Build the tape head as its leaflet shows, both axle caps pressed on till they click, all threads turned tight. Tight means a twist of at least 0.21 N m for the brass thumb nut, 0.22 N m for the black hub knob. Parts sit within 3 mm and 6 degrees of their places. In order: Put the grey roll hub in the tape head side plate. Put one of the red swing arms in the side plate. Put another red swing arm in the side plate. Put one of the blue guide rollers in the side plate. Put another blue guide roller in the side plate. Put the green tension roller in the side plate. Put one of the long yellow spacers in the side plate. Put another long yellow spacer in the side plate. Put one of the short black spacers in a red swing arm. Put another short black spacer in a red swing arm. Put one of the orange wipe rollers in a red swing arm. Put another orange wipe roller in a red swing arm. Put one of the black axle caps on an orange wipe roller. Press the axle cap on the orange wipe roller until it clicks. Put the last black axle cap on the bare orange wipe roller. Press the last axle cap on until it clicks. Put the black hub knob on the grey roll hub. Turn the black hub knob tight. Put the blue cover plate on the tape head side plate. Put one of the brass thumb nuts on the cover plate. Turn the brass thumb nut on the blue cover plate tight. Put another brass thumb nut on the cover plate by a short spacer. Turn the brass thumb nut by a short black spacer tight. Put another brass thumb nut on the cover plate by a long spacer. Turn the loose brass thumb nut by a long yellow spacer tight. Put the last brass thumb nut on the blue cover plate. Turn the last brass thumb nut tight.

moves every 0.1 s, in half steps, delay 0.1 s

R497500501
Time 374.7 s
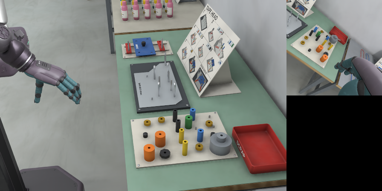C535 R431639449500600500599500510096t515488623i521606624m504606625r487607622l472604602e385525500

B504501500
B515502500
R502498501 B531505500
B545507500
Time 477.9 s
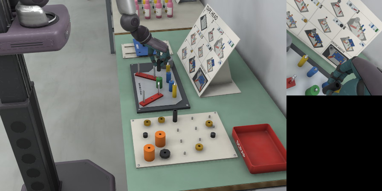C535 R509676563500600499598500521009t515535624i524559625m507559625r490543556l478541551e465541571

R477506592502472501500e477506542
R481514569502478501500e487514532
R489516542e499516520
R494514520501494498500e502516513
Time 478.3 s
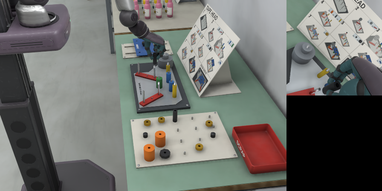C535 R505678579500600500593500536009t515535624i524559625m507559625r490543556l478541551e461541579

hold
R498504499
hold
hold
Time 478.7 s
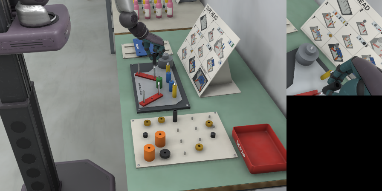C535 R505679580500600500593500537009t515535624i524559625m507559625r490543556l478541551e461543580

hold
R497498496
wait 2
R498502495
R498504495
R498506495
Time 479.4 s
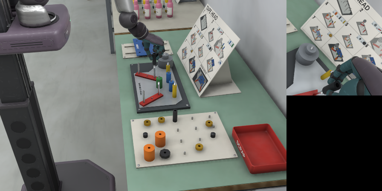C535 R505680580500600500593500537009t515535624i524559625m507559625r490543556l478541551e461544580

R499506497
R498508499
R498510499
R497512496502500501500
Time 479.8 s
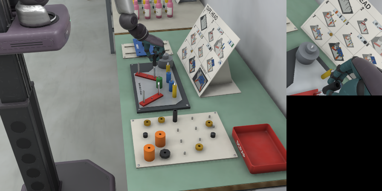C535 R505681580500600500593500537009t515535624i524559625m507559625r490543556l478541551e462545581

R497516496503500499500
R498520495504500500500
R497526496
R497530496503500499500
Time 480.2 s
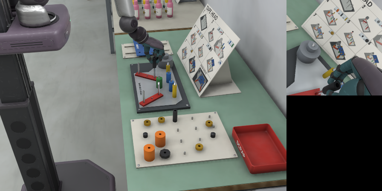C535 R505684580500600501593499537009t515535624i524559625m507559625r490543556l478541551e464548581

R496538498
R498542499
R498544499
R498542499
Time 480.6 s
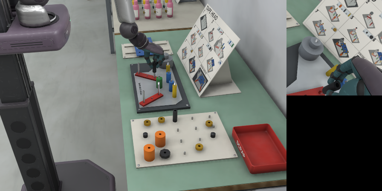C535 R505691580501600502593499537009t515535624i524559625m507559625r490543556l478541551e466554582

R498536499
R497530496
R497520496
hold
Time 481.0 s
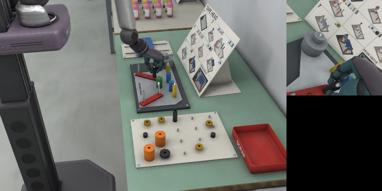C535 R505697580500600502593499537010t515535624i524559625m507559625r490543556l478541551e468560583

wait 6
R497498496
hold
hold
R499496497t499504499i500498499m500498499
Rt500499500i500499500m500499500
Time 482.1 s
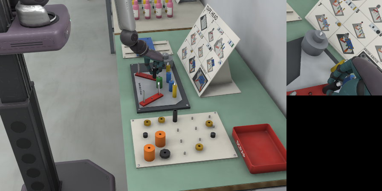C535 R505698580501600502593499537009t515535624i524559625m507560625r490543556l478541551e469562583

Rt500498500i500502500m500502500
R497494496t500496500i500504500m500504500
R497478496t500489500i500511500m500511500r500499502l500499501
R498458495t500485500i500517499m500516500r500497503l501497503
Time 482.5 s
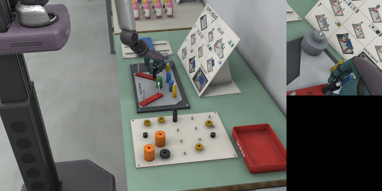C535 R505697580501600502593499537016t515532624i524563625m507563625r490543556l478541551e469561583

R504440480500504500500i500512500m500512500r500498506l501498505e486444483
R509434457500512500500t500493500r500499504
R518444424500520500500
R525460395499526502500r500500502l500500502
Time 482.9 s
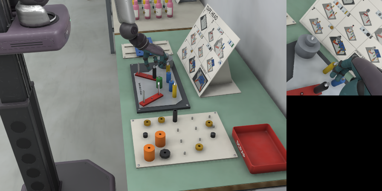C535 R506688576501600502594499534044t515518624i524577625m507577625r490541561l479539556e467554581

R530476377499530502500
R532486369499530502500r500500502l500500502
R530494368500532500500r500500502e533502434
R530498368500532500500r500500502l501500502
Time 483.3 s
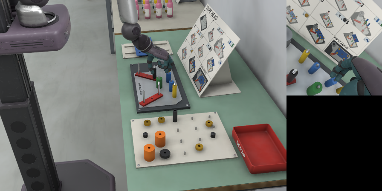C535 R511684556500600502598500517044t515517624i524577625m507577625r490541563l478539558e471549570

R530502368498532499500r500500502
R530506368497530501500l500500501
R530508368497530501500
R532512369500532500500
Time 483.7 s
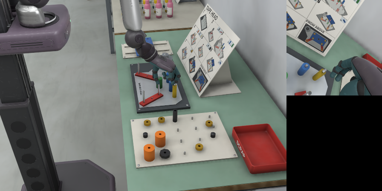C535 R516685534500600501600500499044t515517624i524577625m507577625r490541565l479539560e476550558

R529516375500532500500
R527520383500532500500e523530440
R521524402497526501500
R518524425498520499500
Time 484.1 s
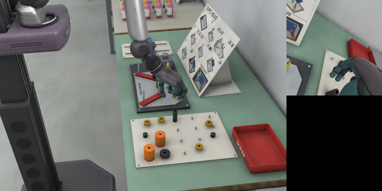C535 R521688513500600501598500481044t515517624i524577625m507577625r490541566l478539560e481553545

R510524453498512499500
R504520475
R500514491
hold
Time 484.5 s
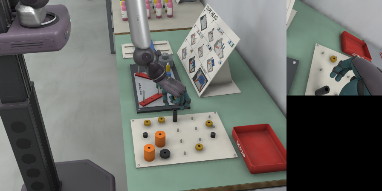C535 R523692505500600500596500474044t515517624i524577625m507577625r490541566l478539560e483559540

hold
hold
hold
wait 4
R497522501t500512500i500488500m500489500
